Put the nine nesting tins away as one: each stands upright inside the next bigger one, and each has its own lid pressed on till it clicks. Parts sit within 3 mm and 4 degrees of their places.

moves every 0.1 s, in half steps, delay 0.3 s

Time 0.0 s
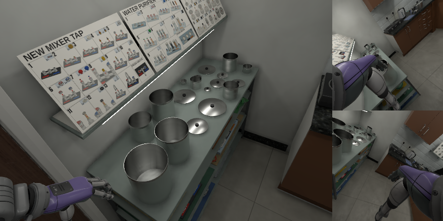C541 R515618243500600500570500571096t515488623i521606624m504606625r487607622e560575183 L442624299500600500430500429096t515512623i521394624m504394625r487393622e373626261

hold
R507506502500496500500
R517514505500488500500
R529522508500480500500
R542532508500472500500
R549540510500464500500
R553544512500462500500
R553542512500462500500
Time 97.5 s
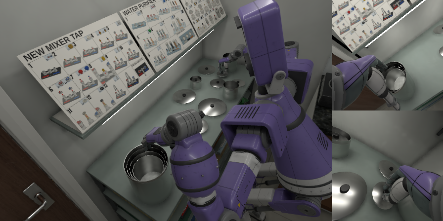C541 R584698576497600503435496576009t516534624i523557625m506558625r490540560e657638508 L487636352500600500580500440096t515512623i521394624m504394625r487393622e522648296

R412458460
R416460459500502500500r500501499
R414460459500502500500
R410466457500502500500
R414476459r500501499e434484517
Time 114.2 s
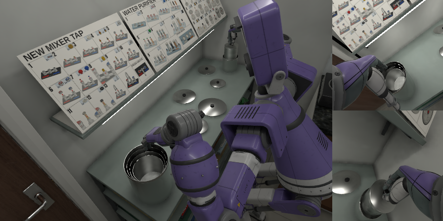C541 R603658601500600501478499598010t515534624i524557625m506560625r490542556e644628513 L486636352500600500580500440096t515512623i521394624m504394625r487393622e522648296

hold
R500512500
R500530500
R502550499
R500562500
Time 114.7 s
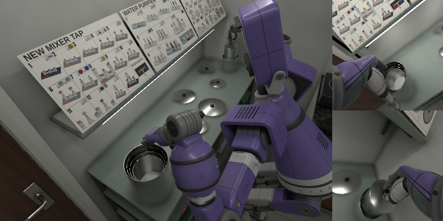C541 R603660601500600501478499598010t515534624i524557625m506560625r490542556e644629513 L486636352500600500580500440096t515512623i521394624m504394625r487393622e522648296

R500566500
R502564499
R502552499
R500536500
R500524500
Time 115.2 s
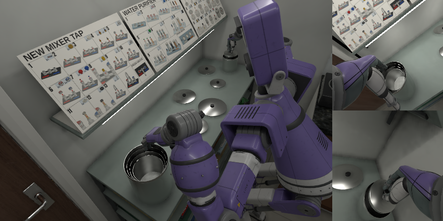C541 R603677601500600501478499598010t515534624i524557625m506560625r490542556e647634513 L486636352500600500580500440096t515512623i521394624m504394625r487393622e522648296

R500518500
R500508500
hold
hold
Rt501509498i499495499m500496499
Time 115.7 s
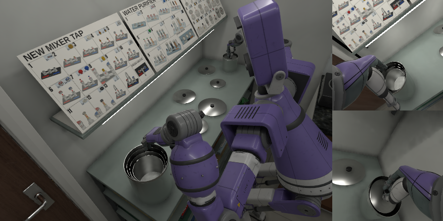C541 R603683601500600501478499598010t515534624i524557625m506560625r490542556e647635512 L487636352500600500580500440096t515512623i521394624m504394625r487393622e522648296

Rt501500500i500499500m500499500
Rt500499500i500501500m500501500
Rt500499499i500502499m500502499
Rt500499499i500502499m500502499
Rt500498500i500503500m500503500
Rt500496500i500506500m500505500r500499504
R500494500i499505500m500503500r500498506
R500476500m500501500r500498506
R495460491500498500500t500496500i500504500m500502501r500499506
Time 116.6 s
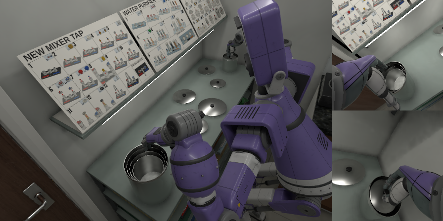C541 R603683601500600501478499598017t515531624i524561625m506564625r490542556e647635512 L487636352500600500580500440096t515512623i521394624m504394625r487393622e522648296

R478456466500494500500i500504500
R461462444500490500500m500502500
R450476430498488501500r500500501
R448494421497488500500m500501500
R449516420499488498500
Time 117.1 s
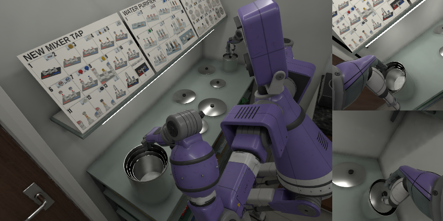C541 R600675596500600501475499597028t515525624i524569625m506568625r490540565e651634511 L487636352500600500580500440096t515512623i521394624m504394625r487393622e522648296

R450536425500486500500
R453550428498486501500
R457560430497486500500
R458562431497488500500
R458560431498488501500
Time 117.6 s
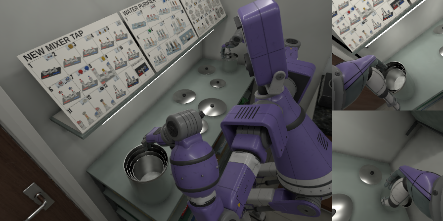C541 R585680573500600501463499593030t515525624i524569625m506569625r490540566e657635508 L487636352500600500580500440096t515512623i521394624m504394625r487393622e522648296

R461554434498486501500
R465548443498488501500
R475542461500492500500
R487534477
R495518491
